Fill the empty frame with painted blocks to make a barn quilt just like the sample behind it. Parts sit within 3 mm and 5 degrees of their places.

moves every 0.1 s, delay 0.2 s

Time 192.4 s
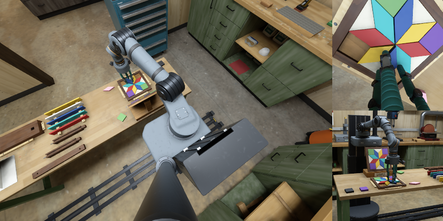C569 R418701401500600500540500409045e451590369

hold
hold
R500500500500500500510
R500500500500500500509
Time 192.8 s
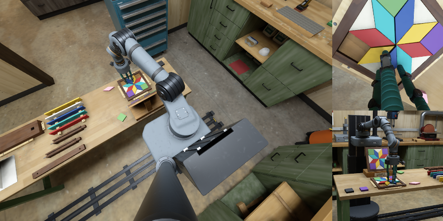C569 R418701401500600500540500409045e451590369

hold
hold
hold
hold
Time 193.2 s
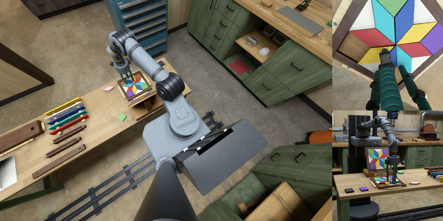C569 R418701401500600500540500409054e450590369

R500495501
R501489502500500499524
R508488507
R517491514
R529494524500502500500
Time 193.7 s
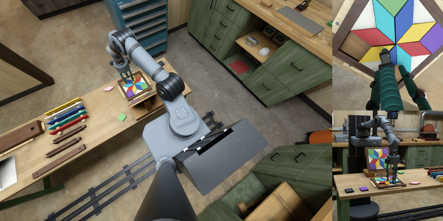C569 R418698402500600500541500409057e452588369

R537496531
R540499533500502500500
R540500533500502500500
R539501532500502500500
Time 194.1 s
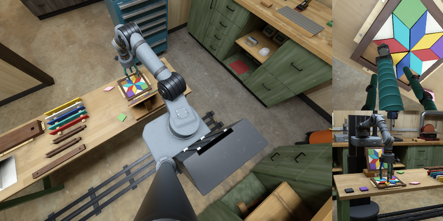C569 R432695413500600500539500408078e462587377

R539501532500502500500
R539501533500502500500
R539502533500502500500
R533506528501502500500
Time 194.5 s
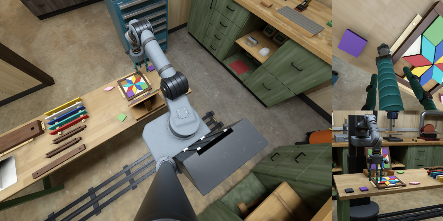C569 R450696427500600499536500407078e474591385

R527510522501502500500
R516511514
R508510508
R502507503
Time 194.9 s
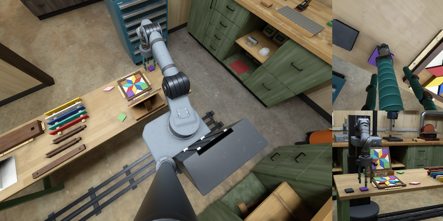C569 R464699438500600500533500406078e482599390

hold
hold
hold
hold
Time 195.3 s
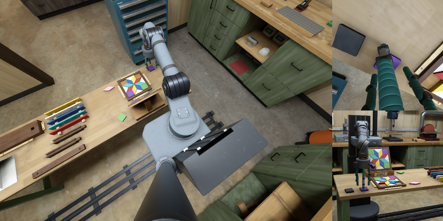C569 R465701440500600500533500406078e482600391

R500504501
R500507502500501500500
R499508501
R499508501
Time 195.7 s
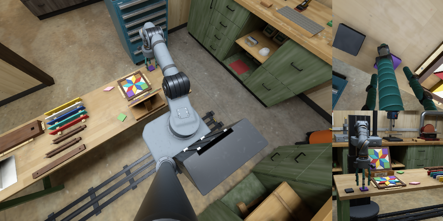C569 R465702440500600500533500406078e482602391

R500505500
hold
hold
R500500500500500500480
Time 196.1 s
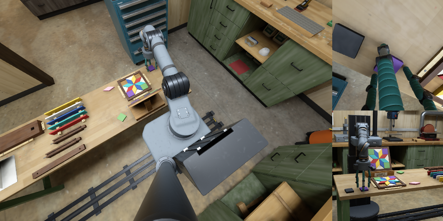C569 R464705440500600500532500405078e482604391

hold
hold
hold
hold
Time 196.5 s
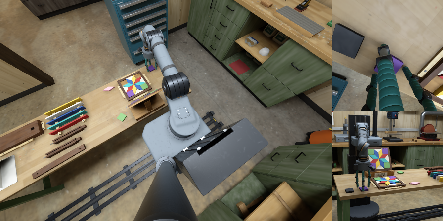C569 R464705440500600500532500405070e482604391

hold
hold
R500500500500500500492
hold
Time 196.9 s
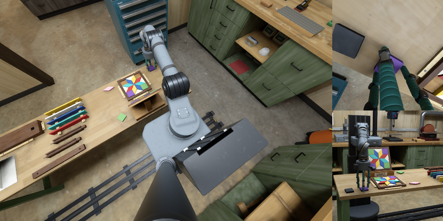C569 R464705440500600500532500405064e482604391

hold
hold
hold
R500492500
R499484500
